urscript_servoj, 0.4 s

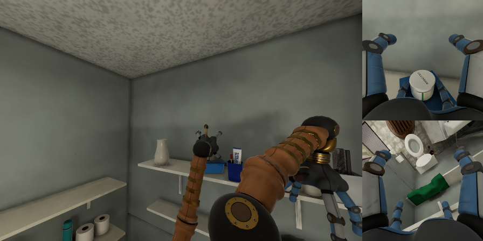R joints -54 111 68 84 76 115 134, 683 -99 1873, 1 11 -99, 98 19 3, 195, tips 0 -110 179, 109 0 179, 0 109 179, -109 0 179. L joints 9 68 -9 96 -5 -74 145, 952 308 2055, 98 17 -1, 13 -70 70, 170, tips 0 97 179, 96 0 179, -16 -93 179, -94 -15 179. Torso joints 829. Camera 112 45 2154, 87 50 6, 50 -87 0
servoj([-0.9423, 1.9433, 1.1944, 1.4614, 1.3228, 2.0157, 2.3340]) # right
rq_move(0) # right
set_thumb([0.000, -0.110, 0.179]) # right
set_index([0.109, 0.000, 0.179]) # right
set_middle([0.000, 0.109, 0.179]) # right
set_ring([-0.109, 0.000, 0.179]) # right
servoj([0.1550, 1.1889, -0.1649, 1.6673, -0.0839, -1.2964, 2.5294]) # left
rq_move(34) # left
set_thumb([0.000, 0.097, 0.179]) # left
set_index([0.096, 0.000, 0.179]) # left
set_middle([-0.016, -0.093, 0.179]) # left
set_ring([-0.094, -0.015, 0.179]) # left
set_torso([0.829])

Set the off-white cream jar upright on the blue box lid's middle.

rq_move(25) # left
set_thumb([0.000, 0.098, 0.179]) # left
set_index([0.098, 0.000, 0.179]) # left
set_middle([0.000, -0.098, 0.179]) # left
set_ring([-0.098, 0.000, 0.179]) # left
